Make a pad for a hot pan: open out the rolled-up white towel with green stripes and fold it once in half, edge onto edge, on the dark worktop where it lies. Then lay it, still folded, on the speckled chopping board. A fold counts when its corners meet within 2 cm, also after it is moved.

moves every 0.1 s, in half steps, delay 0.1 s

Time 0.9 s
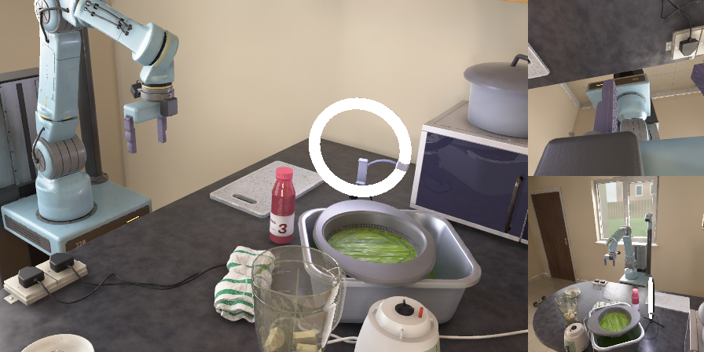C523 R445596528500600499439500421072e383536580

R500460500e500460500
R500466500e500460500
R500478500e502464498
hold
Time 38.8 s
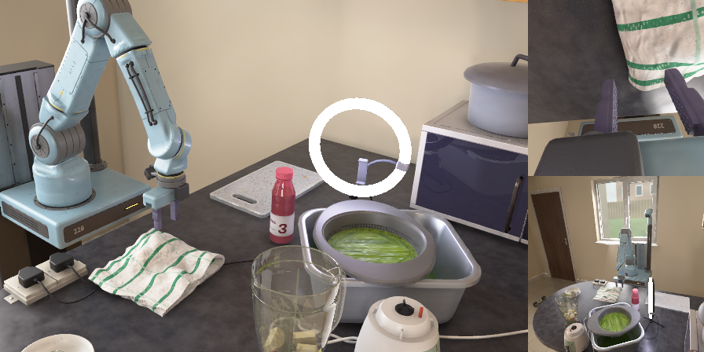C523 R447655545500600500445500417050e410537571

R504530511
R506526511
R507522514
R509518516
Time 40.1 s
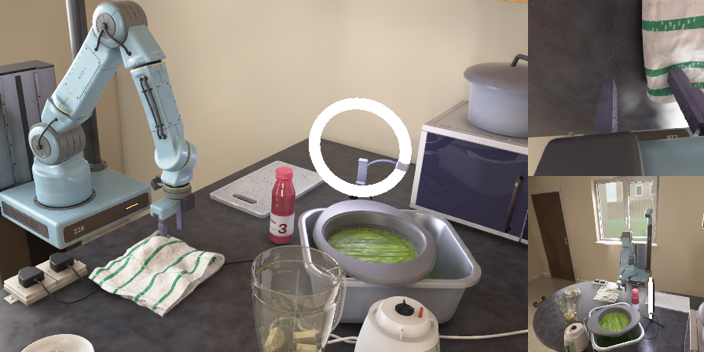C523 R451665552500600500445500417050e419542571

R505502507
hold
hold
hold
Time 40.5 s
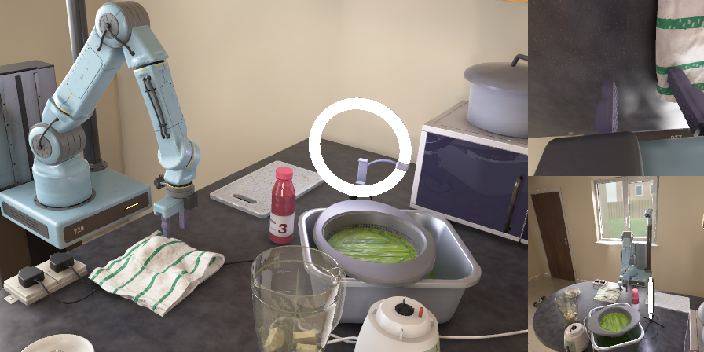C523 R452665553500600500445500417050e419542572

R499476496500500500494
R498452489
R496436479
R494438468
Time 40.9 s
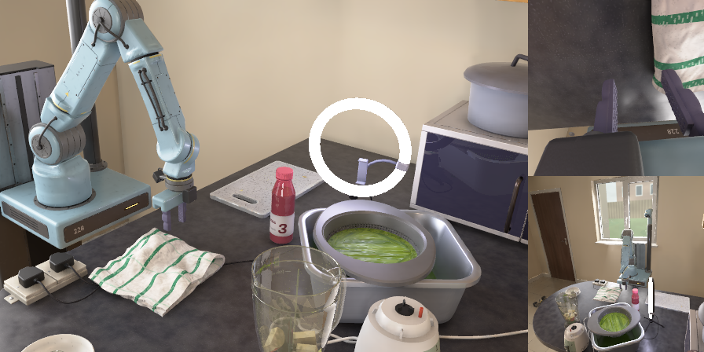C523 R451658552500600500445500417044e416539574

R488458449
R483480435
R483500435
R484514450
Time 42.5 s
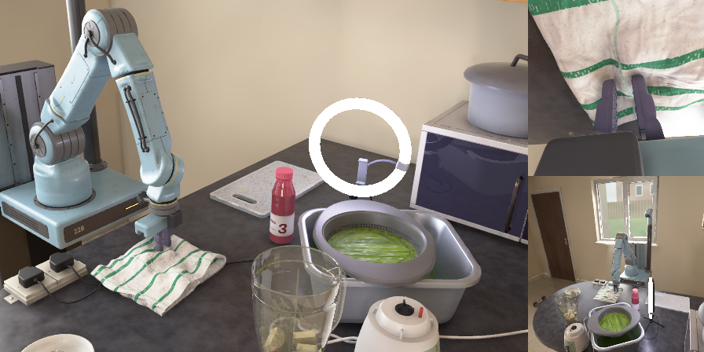C523 R445666532500600500445500417011e415544559

R493500486
R492500488
R495500493
hold
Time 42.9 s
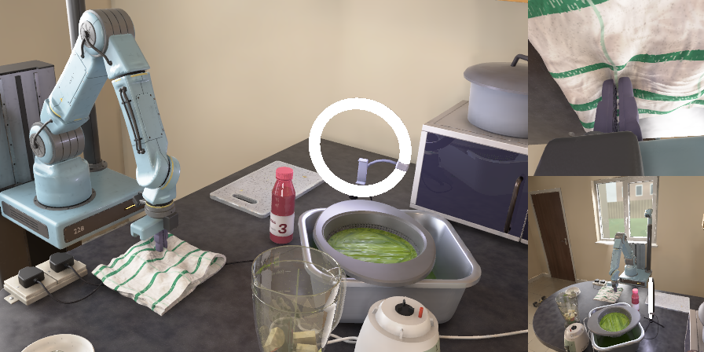C523 R443666530500600500445500417003e414544557

hold
hold
R504498503500500500512
R507496507500500500513
R508492512
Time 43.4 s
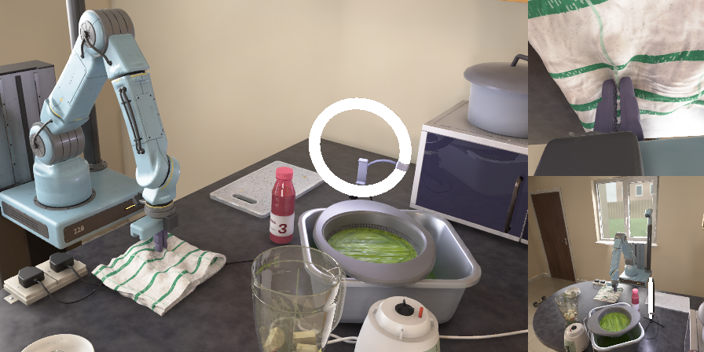C523 R443666530500600500445500417008e414544557

R506488511
R505476507
R503460505
R507448507
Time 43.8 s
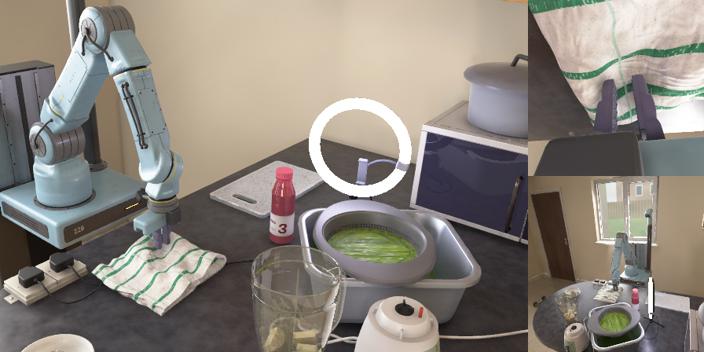C523 R445663532500600500445500417016e413542560

R514446511500500500520
R533460521
R549476530e518498534
R553490531e527506528
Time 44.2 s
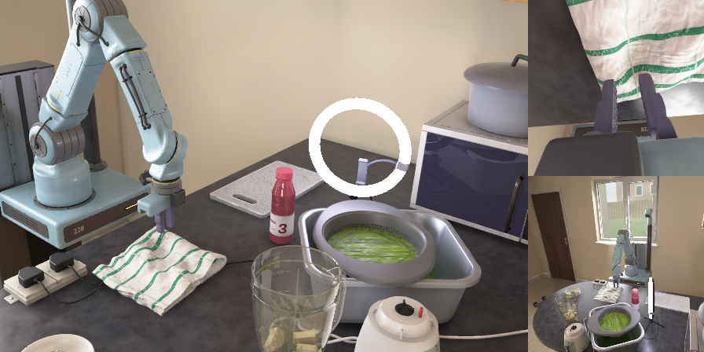C523 R448653534500600500445500417029e409538566

R542498525e521506517
R520500512
R507500504
hold
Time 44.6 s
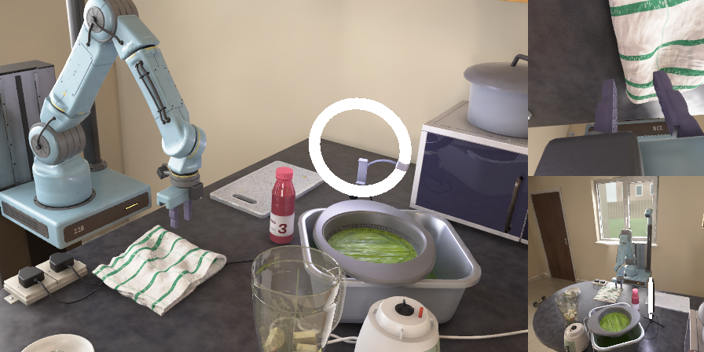C523 R457651539500600500445500417036e414539571

hold
R505522495
R510544492
R512552492
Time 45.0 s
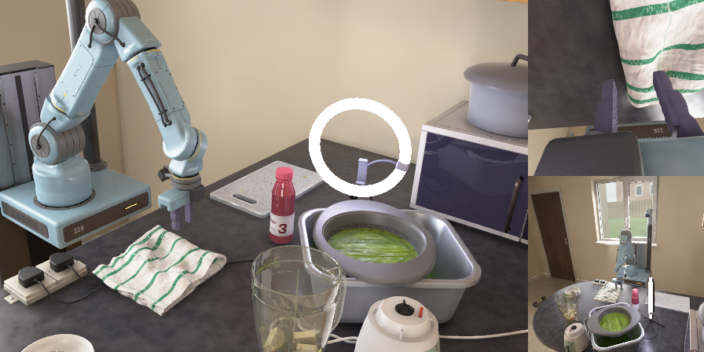C523 R458654539500600500445500417036e415540570

R507546495
R503540496
R502536498
R502534500
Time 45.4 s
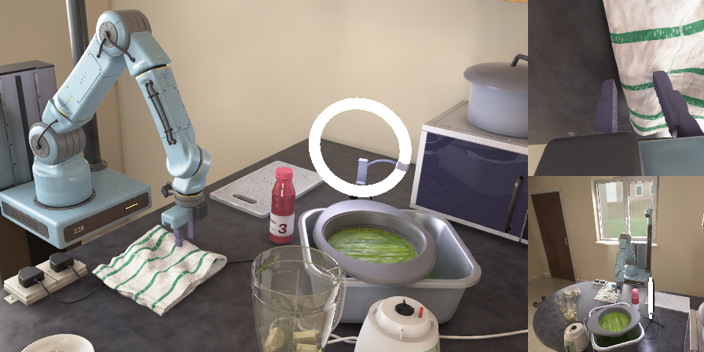C523 R459664537500600500445500417036e421546565

R500530500500500500491
R496520497
R495506495500500500483
R495500493
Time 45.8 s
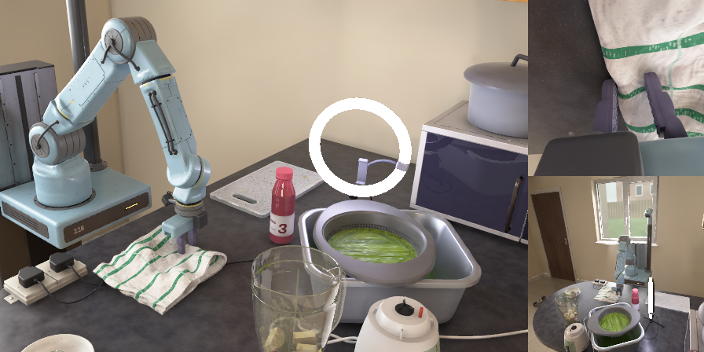C523 R459669537500600500445500417025e425549563

R497502493500500500490
R497502493
R495502493500498500486
R495502493
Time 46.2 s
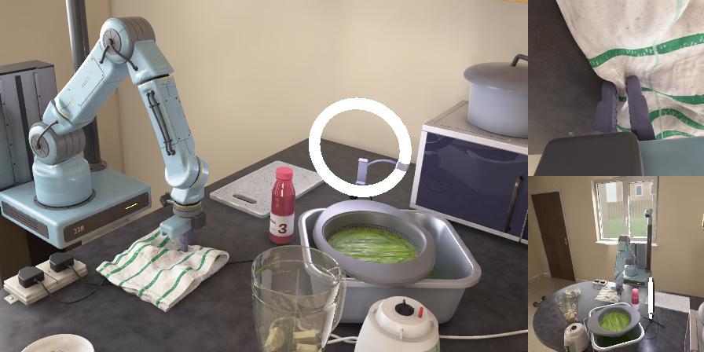C523 R458669536500600500445500417010e424549562

R495502495500500500500
hold
hold
hold
R508484512500502500500
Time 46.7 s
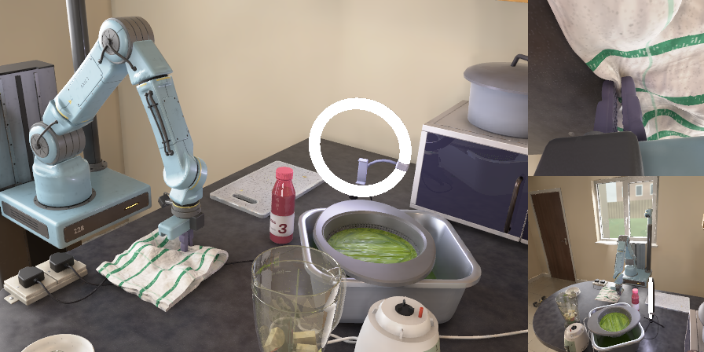C523 R458669535500600500445500416006e424549562

R519462526500504500500
R530442543500506500500
R536432552500508500500
R536440566500508502500
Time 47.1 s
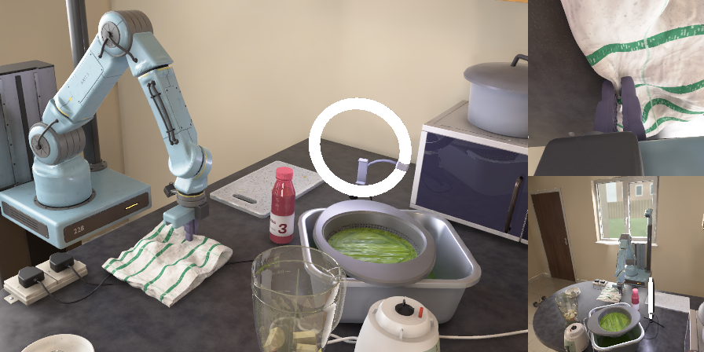C523 R461662540500600500443500418006e422545568

R535456580
R533474588500502500500
R532484592
R530490594
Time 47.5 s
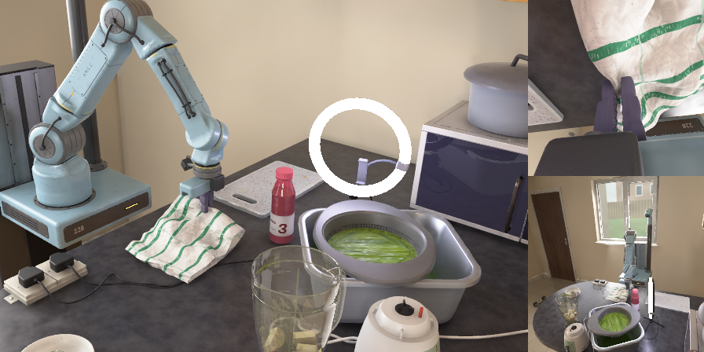C523 R469652556500600500440500420006e420540581

R530490596
R532492596
R536492595
R543494590
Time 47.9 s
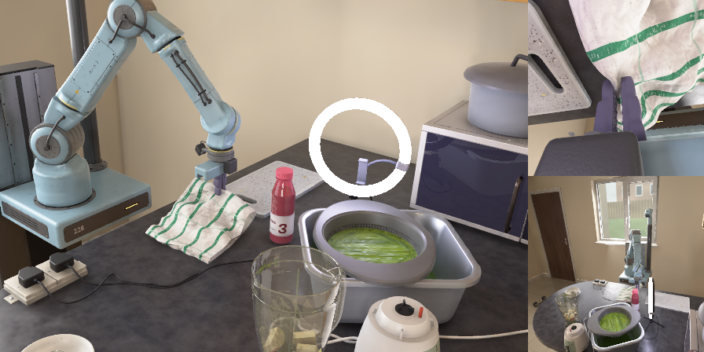C523 R476649577500600500439500420006e422540592

R548496587
R552498586
R554498584
R555496583
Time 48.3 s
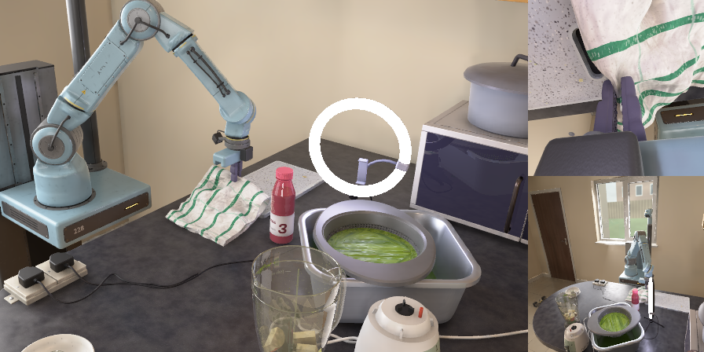C523 R487648596500600500440500420006e426543602

R555498583
R555502583
R557506583
R559512583
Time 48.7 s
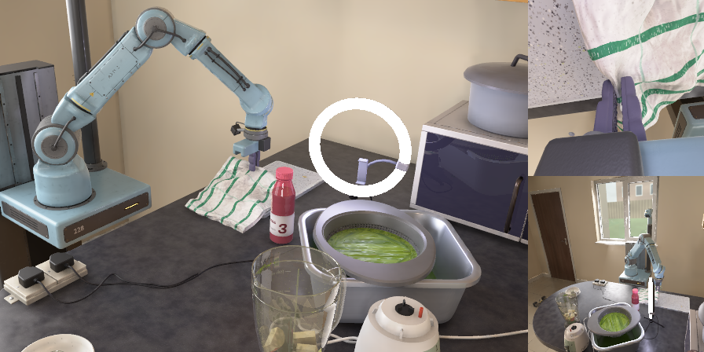C523 R499648613500600500440500420006e433550611

R557518581
R556522577
R551524570
R541526557
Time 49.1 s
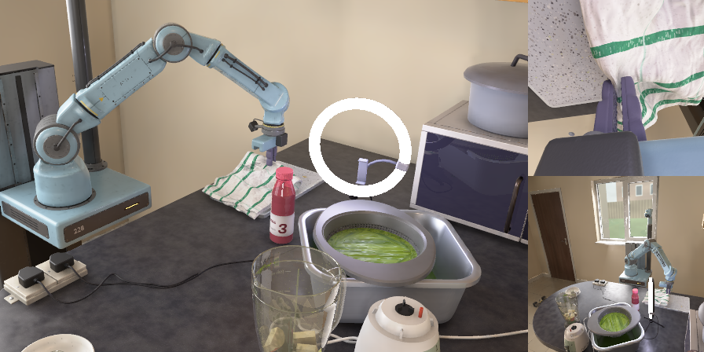C523 R512651631500600500440500420006e441562620

R532528545
R527530536
R526532534
R524534531
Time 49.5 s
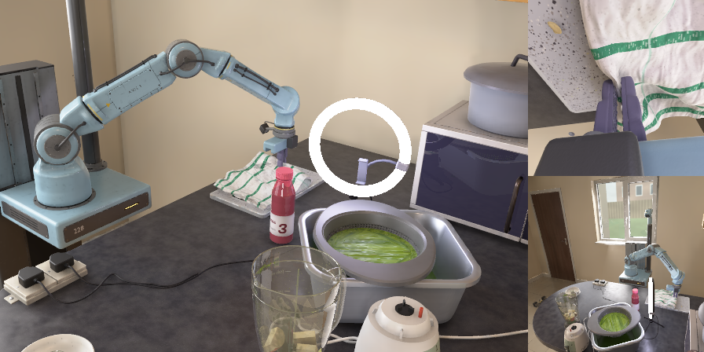C523 R520657641500600500440500420006e447573626

R521530529
R513518517
hold
hold
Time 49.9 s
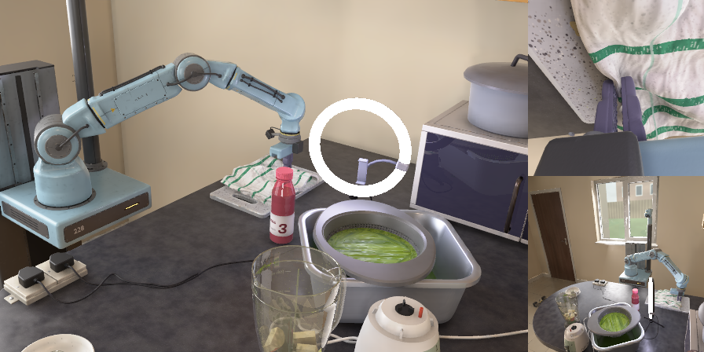C523 R524663647500600500440500420006e451582629

hold
hold
hold
R502500502500500500510
R503498505500500500524
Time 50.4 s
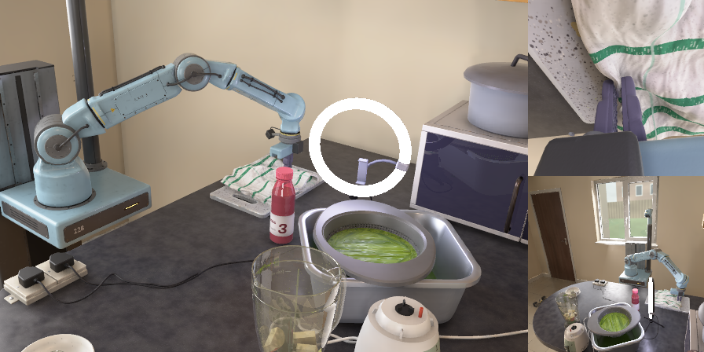C523 R524663647500600500440500420006e451582629

R503496507
R503490505500500502530
R503476505
R502458502
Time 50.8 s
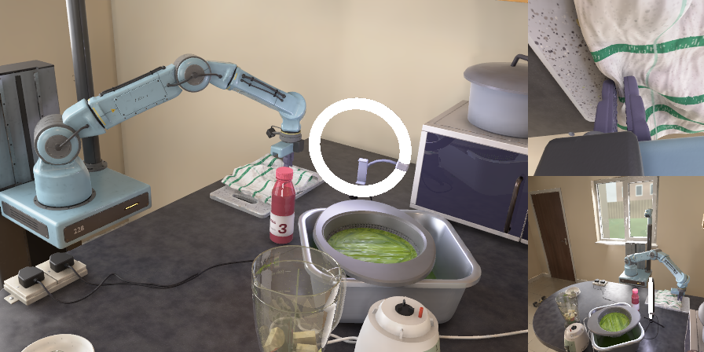C523 R525662648500600500440500420012e451583629

R500434502
R496422501
R486418499
R474420497
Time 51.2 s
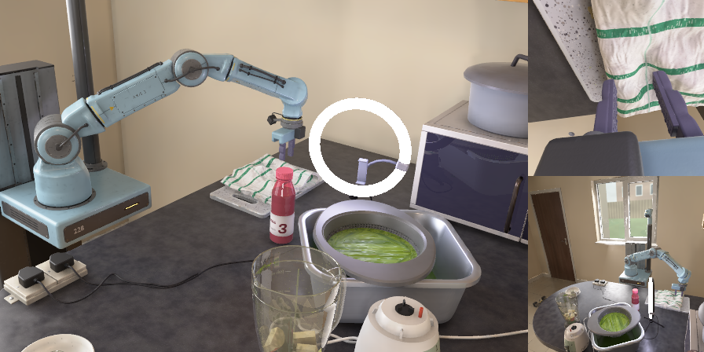C523 R525649648500600500440500420036e449578629

R462422496
R454426495
R450430494
R453436492
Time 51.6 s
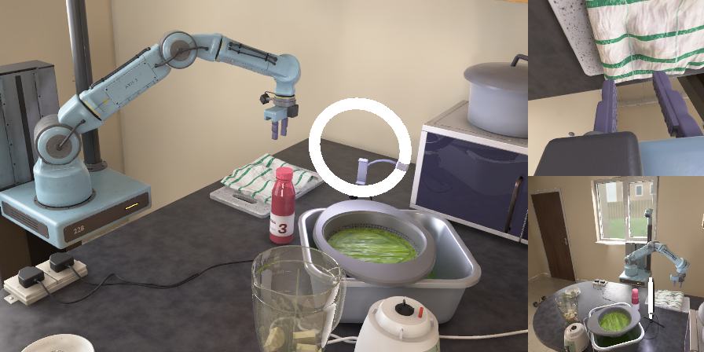C523 R517632648500600500440500420036e440564627

R462448494
R472462496
R486480499500500500500
R496494499
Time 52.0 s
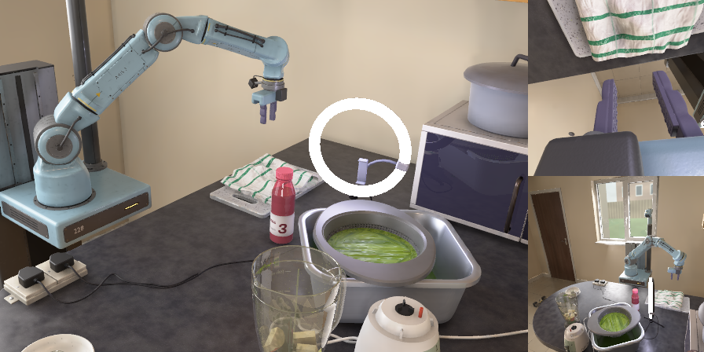C523 R509621646500600500440500420036e432554625

hold
hold
hold
hold
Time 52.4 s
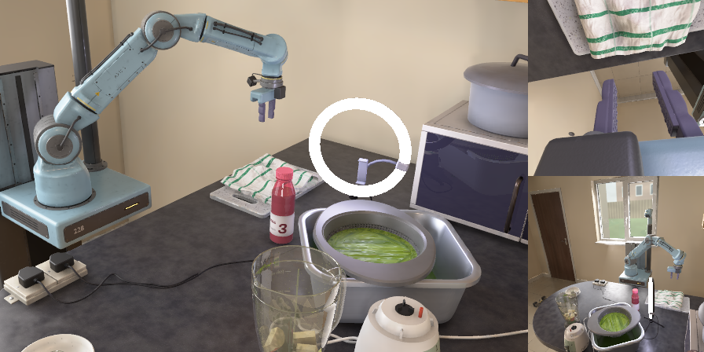C523 R508620646500600500440500420036e431553625

hold
hold
hold
hold
